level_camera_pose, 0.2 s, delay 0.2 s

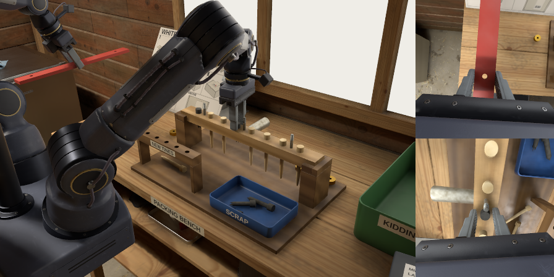R 63 502 993, 0 100 1, -55 1 -83, 28. L -437 398 1248, 29 91 31, 72 0 -69, 36. Base. Camera 1492, -2 48 88, 100 4 0
R516625498500600501445501417028 L391600562529591531572500431036 B500500500

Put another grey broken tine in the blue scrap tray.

R516625498500600501445501417008 L391600562529591531572500431024
